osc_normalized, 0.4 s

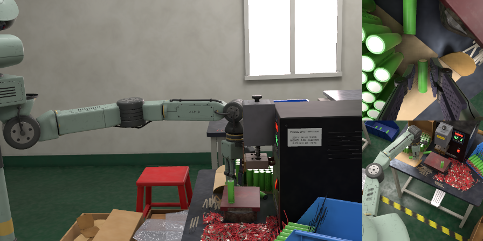R 781 -398 25, -1 2 -100, -99 11 2, 27. Camera -159 -1353 529, 59 78 -21, 79 -61 -6

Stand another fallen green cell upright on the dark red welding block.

[0.001, 0.001, 0.000, 0.000, 0.000, 0.000, 1.00]
